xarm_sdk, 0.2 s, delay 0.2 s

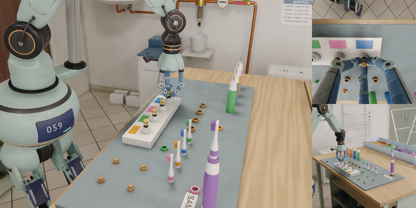R 325 308 73, -2 -2 -100, 16 99 -2, 12, tips 0 -15 146, 13 7 146, -11 6 146. Base. Camera 910 -455 486, -58 69 -43, 76 65 0
arm.set_servo_cartesian([325.0, 307.6, 72.8, -178.7, -1.1, 170.5])
arm.set_gripper_position(72)
arm.move_thumb(0.0, -14.9, 145.9)
arm.move_index(12.5, 7.4, 146.2)
arm.move_middle(-10.8, 6.3, 146.3)
base.move(0.0, 0.0, 0.0)

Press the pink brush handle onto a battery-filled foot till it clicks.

arm.set_servo_cartesian([329.0, 317.2, 101.9, -178.7, -1.1, 170.5])
arm.set_gripper_position(163)
arm.move_thumb(0.0, -20.8, 146.8)
arm.move_index(18.5, 10.4, 146.2)
arm.move_middle(-18.9, 11.3, 146.3)
